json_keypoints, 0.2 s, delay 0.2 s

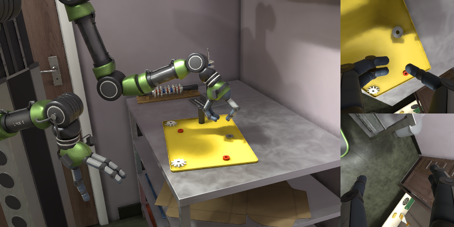R 304 -239 904, 57 -6 -82, 82 -7 57, 126, tips 0 -75 146, 12 74 147, -12 74 147. L 591 218 901, 10 -4 -99, 95 -31 11, 30, tips 0 24 130, 12 -23 131, -12 -23 131. Base. Camera 699 -939 1435, -24 89 -39, 97 22 -7
{"right": {"points": [235.9, -232.1, 1002.2, 244.4, -233.4, 862.0, 363.9, -244.1, 945.5], "thumb": [0.0, -74.9, 145.6], "index": [11.5, 73.7, 146.7], "middle": [-11.5, 73.7, 146.7]}, "left": {"points": [579.1, 222.6, 1020.5, 614.9, 210.6, 903.9, 567.9, 225.8, 898.5], "thumb": [0.0, 23.8, 129.5], "index": [11.5, -23.1, 130.8], "middle": [-11.5, -22.8, 130.9]}, "base": [0.0, 0.0, 0.000]}

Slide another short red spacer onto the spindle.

{"right": {"points": [235.9, -232.1, 1002.2, 244.5, -233.4, 862.0, 363.9, -244.0, 945.5], "index": [11.5, 73.6, 146.8], "middle": [-11.5, 73.6, 146.8]}, "left": {"points": [595.7, 128.8, 965.6, 633.9, 112.7, 850.3, 588.6, 131.3, 843.3], "thumb": [0.0, 24.0, 129.6], "index": [11.5, -23.1, 131.0], "middle": [-11.5, -22.4, 130.2]}, "base": [0.0, -0.1, 0.000]}
